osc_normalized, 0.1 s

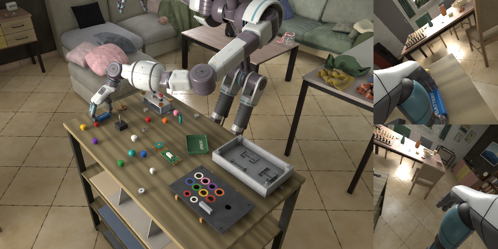R 419 -459 1312, -1 0 -100, 90 -44 -1, 119, tips 21 -14 152, 30 130 154, 6 130 155. L 852 -148 922, 1 0 -100, -99 -14 -1, 64, tips 21 -16 153, 30 -100 155, 6 -100 155. Base. Camera 1390 1165 1862, -52 -61 -60, -76 65 0

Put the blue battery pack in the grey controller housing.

[0.000, 0.000, 0.000, 0.000, 0.000, 0.000, -1.00, 0.000, 0.000, 0.000, 0.000, 0.000, 0.000, 0.000, 0.000, 0.000, -0.001, 0.000, 0.063, 0.000, 0.000, -0.014, 0.20, 0.000, 0.000, 0.000, 0.000, 0.007, 0.001, 0.000, 0.000, 0.000, 0.000, 0.000, 0.000]
